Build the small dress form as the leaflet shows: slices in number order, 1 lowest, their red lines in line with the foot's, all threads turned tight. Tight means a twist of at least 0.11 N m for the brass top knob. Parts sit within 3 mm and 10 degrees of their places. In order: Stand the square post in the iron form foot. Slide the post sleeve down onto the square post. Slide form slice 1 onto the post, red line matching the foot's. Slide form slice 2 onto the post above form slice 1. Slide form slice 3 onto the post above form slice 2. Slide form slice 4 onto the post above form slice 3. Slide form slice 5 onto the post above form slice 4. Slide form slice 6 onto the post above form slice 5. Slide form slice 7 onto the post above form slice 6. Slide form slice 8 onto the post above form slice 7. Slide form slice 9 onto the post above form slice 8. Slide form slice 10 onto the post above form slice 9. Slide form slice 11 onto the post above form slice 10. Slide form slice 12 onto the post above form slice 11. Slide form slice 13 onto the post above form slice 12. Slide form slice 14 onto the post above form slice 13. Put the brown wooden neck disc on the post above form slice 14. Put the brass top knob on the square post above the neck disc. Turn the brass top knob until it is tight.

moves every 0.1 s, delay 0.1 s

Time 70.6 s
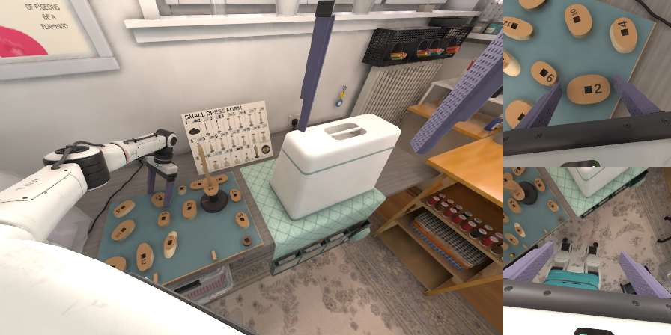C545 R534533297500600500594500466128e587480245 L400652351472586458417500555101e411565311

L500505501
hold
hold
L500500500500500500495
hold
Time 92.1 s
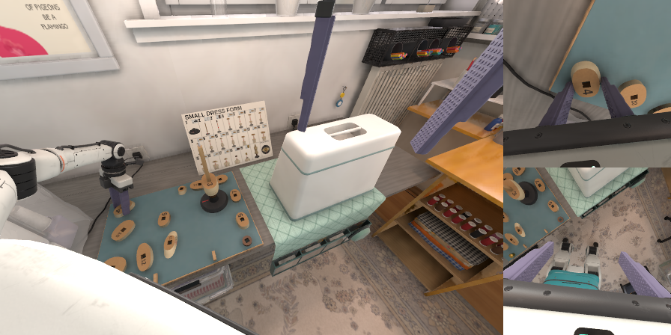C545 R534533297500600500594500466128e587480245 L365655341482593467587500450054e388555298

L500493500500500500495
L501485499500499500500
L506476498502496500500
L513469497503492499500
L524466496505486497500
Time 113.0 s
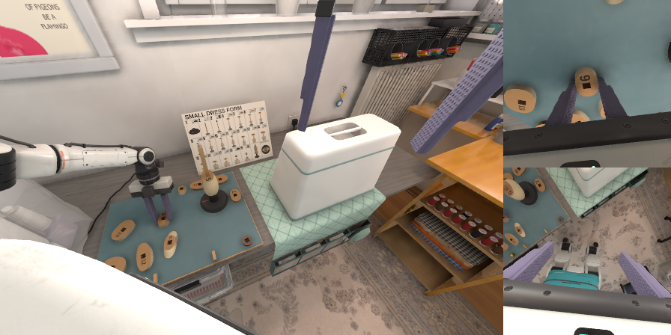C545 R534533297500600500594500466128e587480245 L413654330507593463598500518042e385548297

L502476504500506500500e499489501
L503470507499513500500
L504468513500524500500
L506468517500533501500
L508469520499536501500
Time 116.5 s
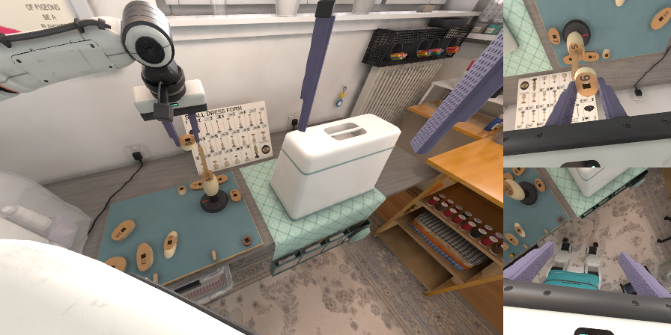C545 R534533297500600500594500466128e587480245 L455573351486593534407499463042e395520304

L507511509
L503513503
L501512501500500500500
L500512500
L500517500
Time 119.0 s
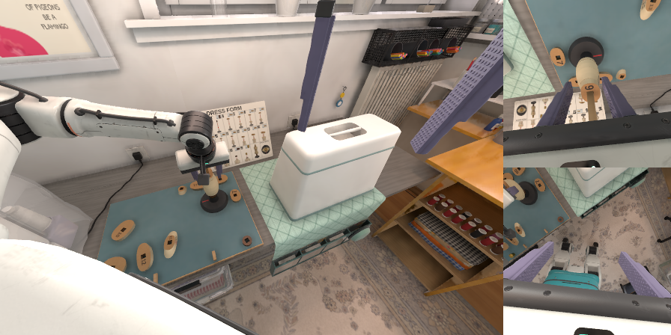C545 R534533297500600500594500466128e587480245 L466611344486593535407500464058e402533312

L537529490e539511520
L531537503500501499497e533517515
L521542520500502499500e524519509
L511544532
L505541536
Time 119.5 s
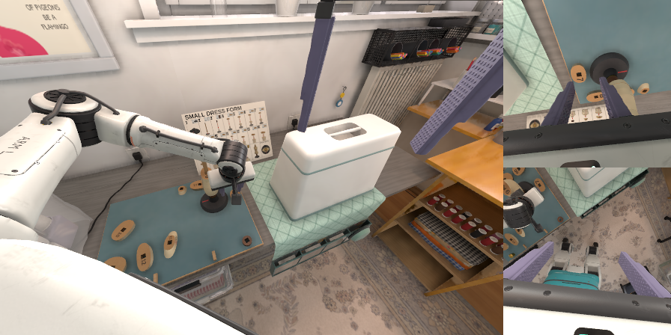C545 R534533297500600500594500466128e586480245 L480631349486593534406499466050e420541320

L502535533501501499500
L500525525
L499515516501501499500
L499507508
hold
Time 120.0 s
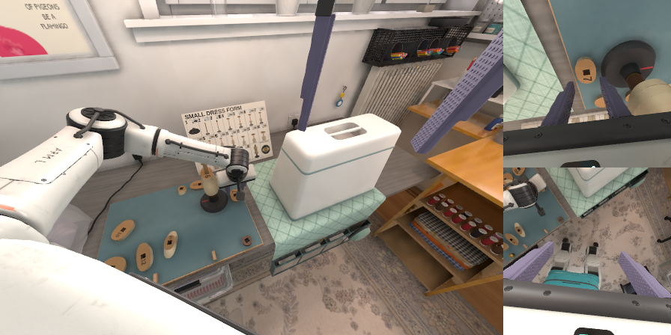C545 R534533297500600500594500466128e586480245 L481644360487593535406500467050e424548320

hold
hold
hold
L500502501
L500506501
L500511500
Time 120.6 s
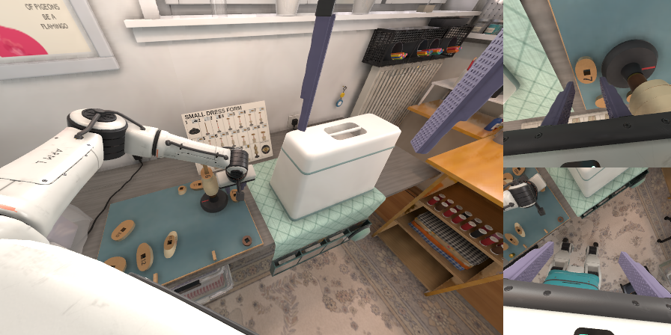C545 R534533297500600500594500466128e587480245 L481645361488593536406500467050e424549320

L500516499
L500518499
L500517500
L500512500
L500507500500501500495
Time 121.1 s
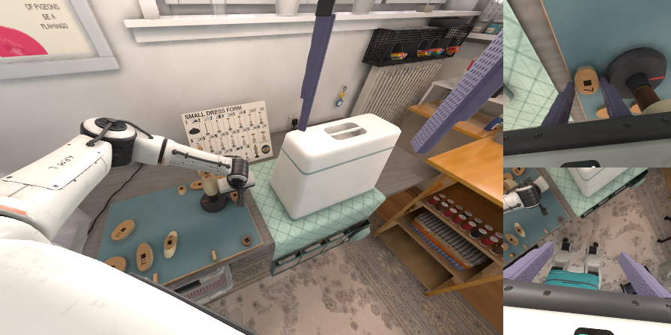C545 R534533297500600500594500466128e587480245 L481653361487593535406500467050e426553320

L500506500
hold
hold
L502506501500500498495
hold
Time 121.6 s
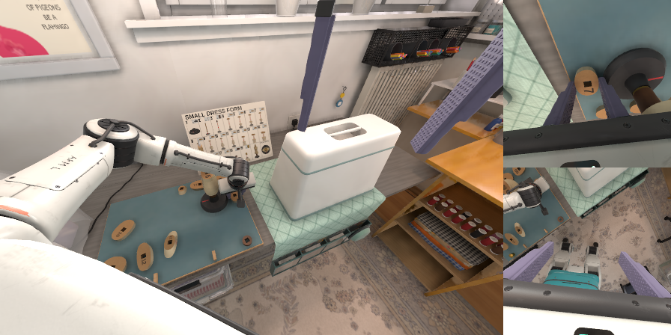C545 R534533297500600500594500466128e587480246 L480653361486593535406498467044e427553320

L502504501
L502498501
L503489500500500497495e496491501
L504473498500494496500
L505461494499487495500
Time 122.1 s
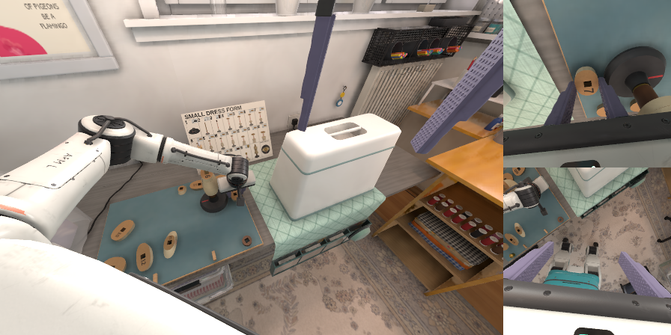C545 R534533297500600500594500466128e587480245 L481650360488593535406501466044e426552320

L507455489497477493500
L511453485495469490500
L513452484494465489500
L514452483494465489500e499481501
L514451483495465490500
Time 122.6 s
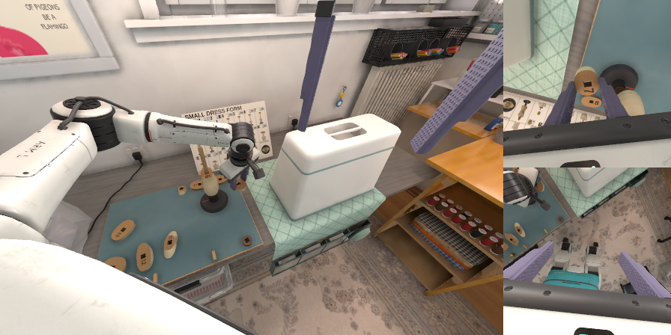C545 R534533297500600500594500466128e587480245 L488621352491597521442512419044e422540320

L514451483494465491500
L514451483494464492500
L514451484494464493500
L514452483493464495500e510481501
L513452483492464496500e510478500
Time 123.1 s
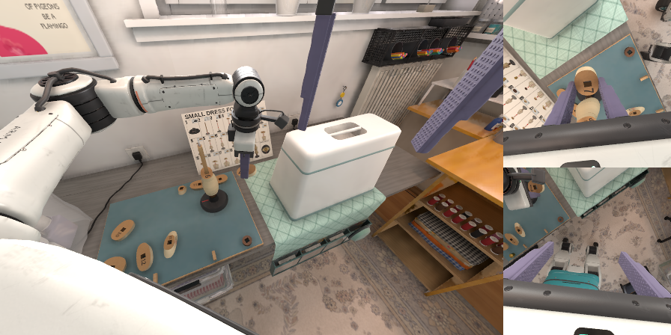C545 R534533297500600500594500466128e587480245 L495594343496600506509506401044e425531321

L513452484492464496500e509479499
L511455486492464496500e509482499
L503463494492464498500e503486498
L492472503491464499500e495490497
L480484515490464500500e489496497
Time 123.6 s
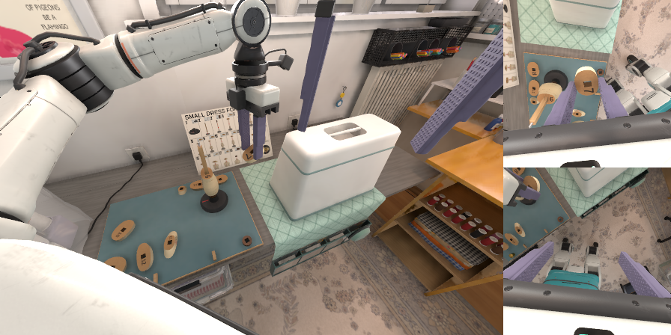C545 R534533297500600500594500466128e586480245 L498571338503599490571491430044e427522320

L471494524490465502500e486501497
L465501529490465503500e487503498
L462504532490465504500
L461504533490466506500
L462504533490467507500
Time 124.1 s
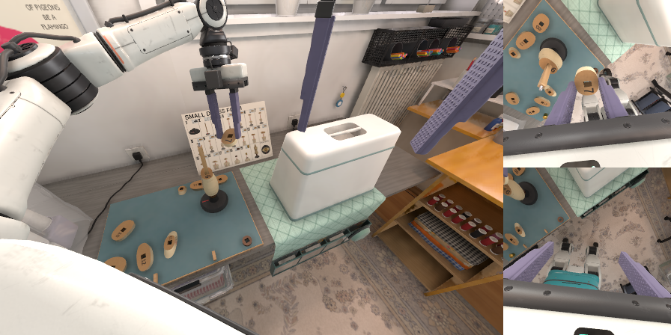C545 R534533297500600500594500466128e587480245 L479571354510596474599488493044e422523319

L466504529491470507500
L472503524492475507500
L480502517495483505500
L489501511497490503500
L495501505499495502500
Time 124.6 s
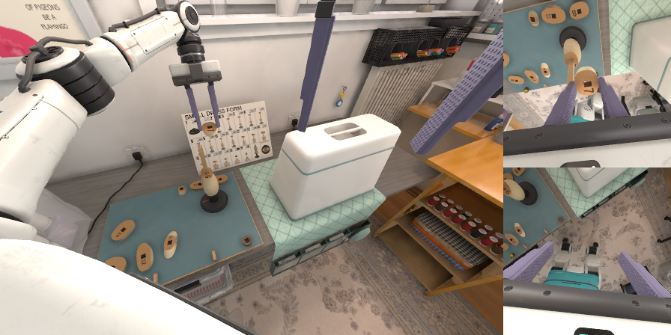C545 R534533297500600500594500466128e587480245 L465572366514593465593499536044e429524320

hold
L500500500
hold
hold
L498500496
L495499490e481497496
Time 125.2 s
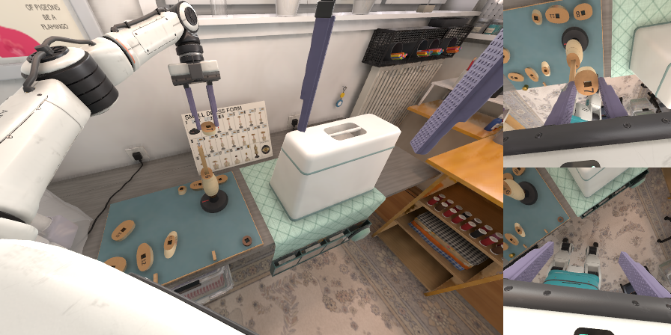C545 R534533297500600500594500466128e587480245 L465572366514593465593500537044e428524320

L491499482
L489499475499500499500
L489501476
L491504481
L495508488
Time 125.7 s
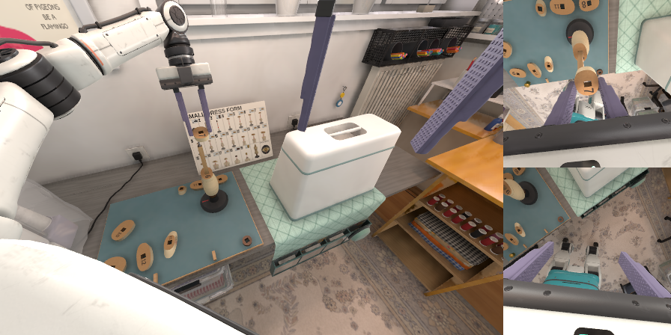C545 R534533297500600500594500466128e587480245 L460572356514593466593500537044e413525316

L498512495
L499512499
L500511500
L500515500500501500500
L500520500
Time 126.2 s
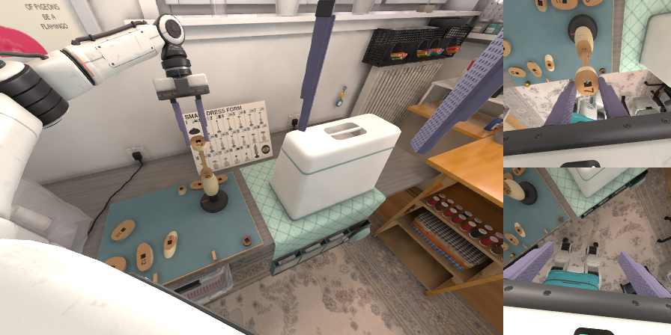C545 R534533297500600500594500466128e587480245 L459579353514592464593500536044e408529315

L500528501
L500536501
L500539500e496511498
L500539500
L500535501
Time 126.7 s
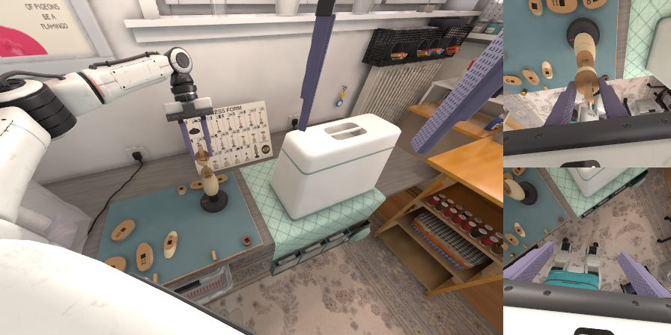C545 R534533297500600500594500466128e586480245 L459594353514592464593500536044e407533315

L499530500
L500520500
L500511500500500500516
hold
L500501500
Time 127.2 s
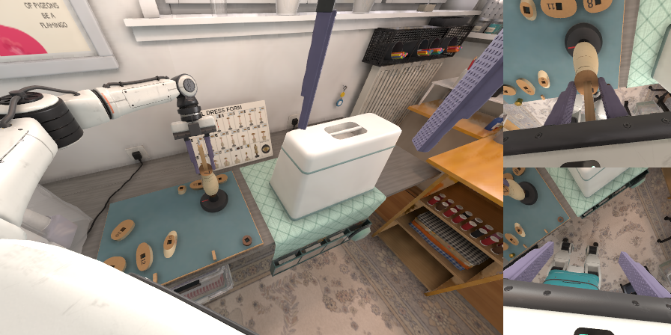C545 R534532297500600500594500466128e586480245 L459608353514592464593500536044e407539315

hold
hold
hold
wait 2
L498498505
L496494510501500499500
